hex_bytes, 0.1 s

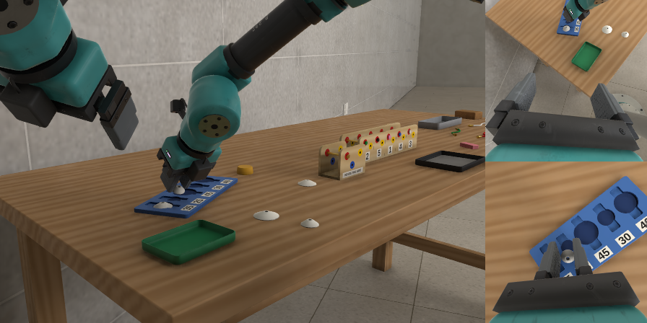R -129 233 845, -43 75 50, 76 0 65, 24. L -171 63 484, 3 64 77, 94 24 -24, 94. Camera 282, 0 23 97, 100 1 0

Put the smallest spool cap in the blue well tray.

81680382E800800800C6C800800800800800800000
